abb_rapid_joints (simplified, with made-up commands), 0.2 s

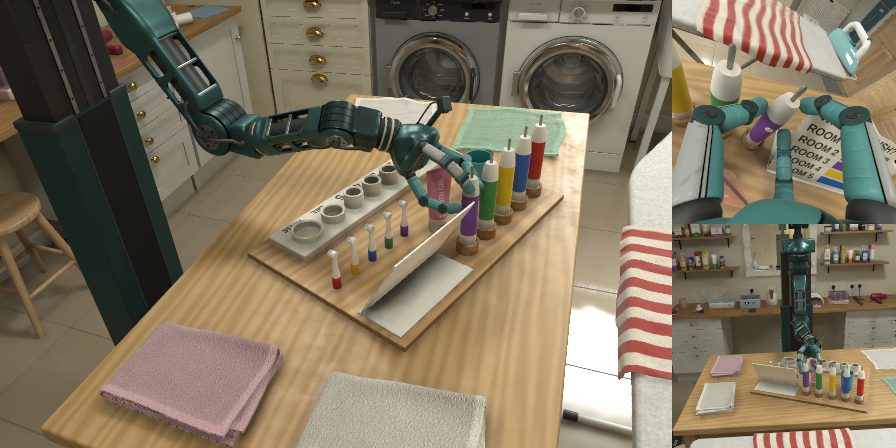R joints 6 26 81 36 -43 70, 741 -73 135, 83 -38 -41, -41 -91 0, 40, tips 0 -29 152, 25 14 152, -24 14 152. Torso joints 692. Base. Camera 840 -862 635, -32 75 -58, 94 34 -8
MoveAbsJ [6.5,26.2,80.8,35.7,-42.6,70.0], v10, fine, tool0;
g_MoveTo 40.5;
Set_thumb [0.0,-29.0,152.1];
Set_index [24.6,14.2,152.4];
Set_middle [-24.5,14.1,152.4];
Set_torso [691.9];
Set_base [0.0,0.0,0.0];

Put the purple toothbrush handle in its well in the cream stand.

g_MoveTo 32.9;
Set_thumb [0.0,-25.0,152.1];
Set_index [20.6,12.2,152.4];
Set_middle [-20.5,12.1,152.4];
Set_base [-0.2,0.0,0.0];
